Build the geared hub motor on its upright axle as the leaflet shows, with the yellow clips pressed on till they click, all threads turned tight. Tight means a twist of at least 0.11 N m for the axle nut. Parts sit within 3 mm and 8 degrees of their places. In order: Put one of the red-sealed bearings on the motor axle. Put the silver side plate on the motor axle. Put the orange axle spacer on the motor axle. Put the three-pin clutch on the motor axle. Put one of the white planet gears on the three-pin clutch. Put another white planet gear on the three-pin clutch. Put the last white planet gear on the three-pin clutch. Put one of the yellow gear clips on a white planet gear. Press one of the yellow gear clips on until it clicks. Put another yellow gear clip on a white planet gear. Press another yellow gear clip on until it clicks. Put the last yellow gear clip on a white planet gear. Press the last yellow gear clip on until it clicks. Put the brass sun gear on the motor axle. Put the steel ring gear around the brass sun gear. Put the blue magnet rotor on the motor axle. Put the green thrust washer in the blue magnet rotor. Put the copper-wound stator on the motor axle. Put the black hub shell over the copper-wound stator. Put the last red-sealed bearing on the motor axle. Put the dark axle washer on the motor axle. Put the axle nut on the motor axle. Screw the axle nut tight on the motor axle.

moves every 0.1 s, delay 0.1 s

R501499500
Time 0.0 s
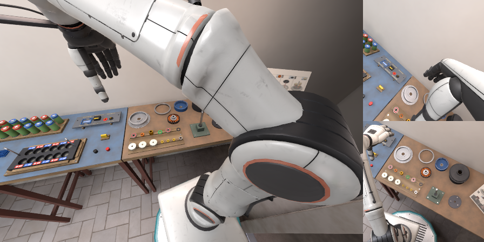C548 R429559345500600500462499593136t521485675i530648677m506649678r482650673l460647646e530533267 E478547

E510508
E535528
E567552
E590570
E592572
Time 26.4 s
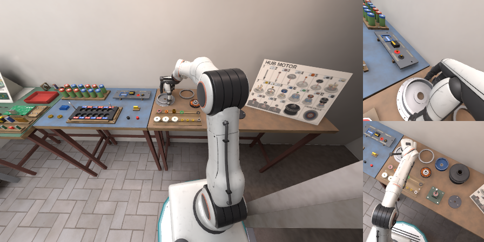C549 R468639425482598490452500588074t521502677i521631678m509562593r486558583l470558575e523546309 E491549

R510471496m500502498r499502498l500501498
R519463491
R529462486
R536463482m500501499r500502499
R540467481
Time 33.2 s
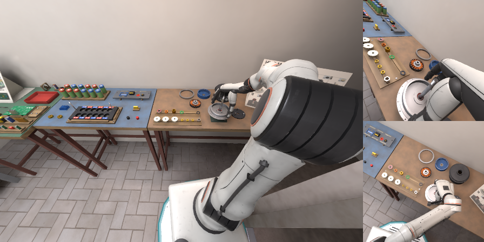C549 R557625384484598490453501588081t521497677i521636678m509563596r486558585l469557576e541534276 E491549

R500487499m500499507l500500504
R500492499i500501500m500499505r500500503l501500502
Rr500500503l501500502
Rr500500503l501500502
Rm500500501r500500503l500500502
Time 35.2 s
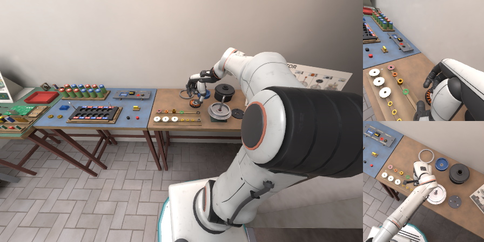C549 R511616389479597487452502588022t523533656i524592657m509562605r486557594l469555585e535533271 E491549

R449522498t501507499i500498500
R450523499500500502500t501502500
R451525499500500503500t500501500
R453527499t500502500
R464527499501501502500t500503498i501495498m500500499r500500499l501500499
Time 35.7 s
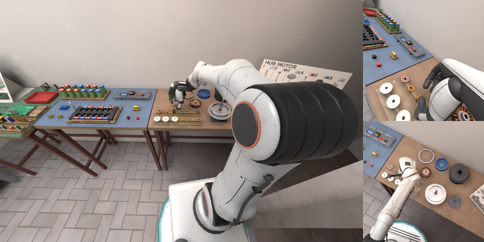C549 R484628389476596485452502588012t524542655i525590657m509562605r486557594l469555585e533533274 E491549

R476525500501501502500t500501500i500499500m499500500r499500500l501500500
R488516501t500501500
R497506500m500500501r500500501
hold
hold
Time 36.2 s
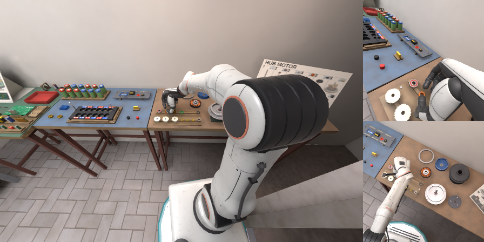C549 R474637389475596486453500588009t525544654i525589657m509562605r486557594l470555585e530534279 E491549

hold
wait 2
R500503501
R500507503
R500508502
R500507501
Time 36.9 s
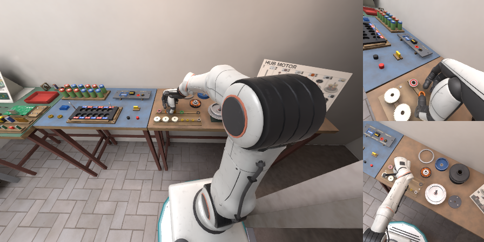C549 R474639390474596486453500588009t525545654i525589657m509562606r486557594l470555585e530534281 E491549

R500503500500500501500
R500501499
hold
hold
Rt500503500i501497500
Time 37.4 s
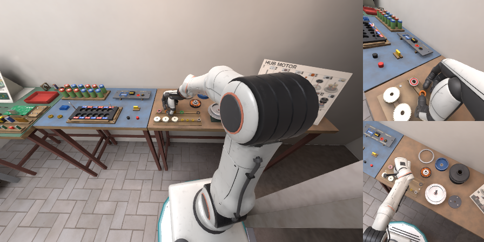C549 R474641390474595486453500588009t525545654i525589657m509562606r486557594l470555585e530534282 E491549

Rt500505500i501495500
Ri501495500
Rt500503500i500495500
Rt500502500i500495500
Rt500499499i500498498m500500499r500500499l500500499
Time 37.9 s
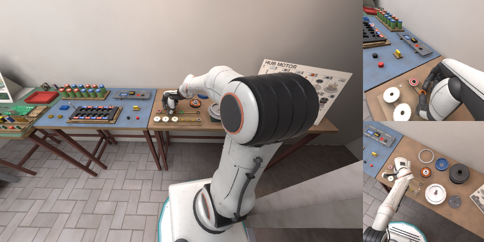C549 R474641390474595486453500588002t525549655i526584657m509562606r486557594l470555585e530534282 E491549

Rt500503498i500496497m500500497r500500497l500501497
Rt501506496i501494496m500499495r500500496l501500496
Rt501507497m500500495r500500496l501501496
Rt500508497i501493497m500500495r500500496l501501496
Rt500508497m500500495r500500496l501501496
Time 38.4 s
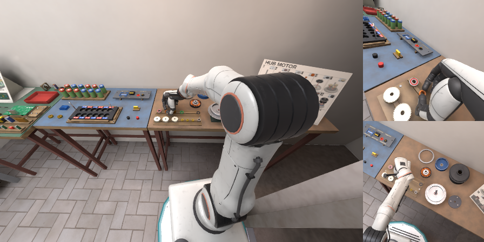C549 R474641390474595486453500588003t525548654i526583656m509561600r486557589l470556580e530534282 E491549

Rm500500496r500501496l501501497
Rm500500496r500501496l500501497
R502497500m500500496r500501496l500501497
R507487499500501500500m500500496r499501496l500501497
R515475498500504500500
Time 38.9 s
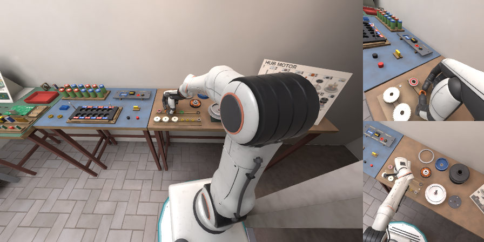C549 R474640390474595486453500588003t524548655i525583657m509561593r486558583l470558575e530534282 E491549

R528467496500507500500m500502498r499502498l500501498
R539466495500508500500
R545467495500509500500
R548470495499510499500m500501499r500502499l500500499
R549472495499511499500
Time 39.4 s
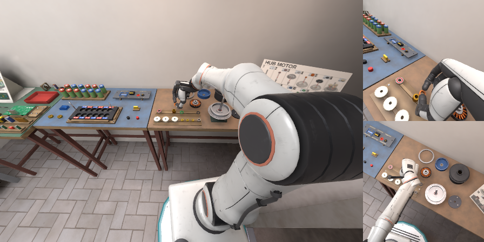C549 R493623389471595491466499594004t524548655i525583657m509563590r486560580l469559573e533532268 E491549

R549473495499511499500
R550474494499511499500
R550475495499511499500
R551476495499511499500
R552477495499511499500
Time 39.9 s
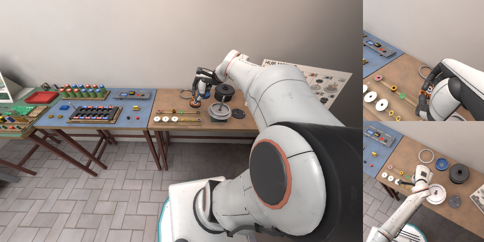C549 R519609387470595497487499599004t524548655i525583657m509564589r486561579l469559572e533533256 E491549

R552479495499510499500
R554480494499510499500
R554483495499510499500
R552487495500509499500
R541497496500507499500
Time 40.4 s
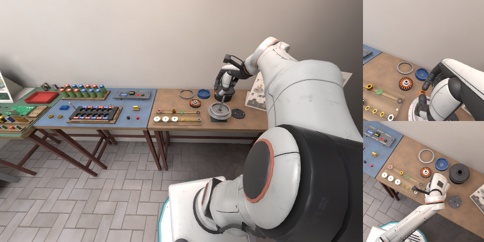C549 R548598384470595503507499600004t524548655i525583657m509564589r486561579l469559572e530533254 E491549

R526505497499505499500
R513506499499503499500
hold
hold
hold
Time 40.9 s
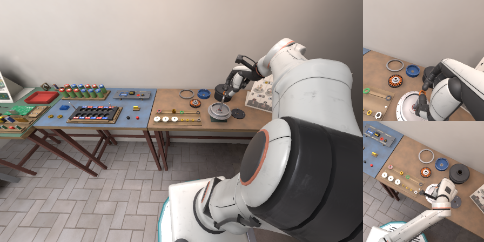C549 R558599384470595504514500599004t524548655i525583657m509564589r486561579l469559572e529533256 E491549

R500506500
R500511500500500499500
R499512500
R499510499
R500516499
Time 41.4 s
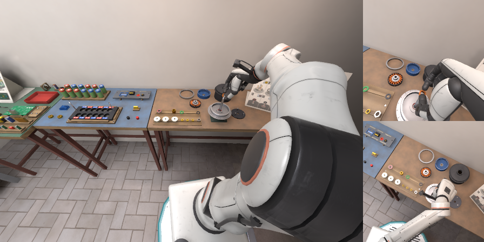C549 R558603384471596504513500599004t524548654i525583657m509564589r486561579l469559572e530533256 E491549

R500525499
R500532500
R500534500
R500534499
R500532499
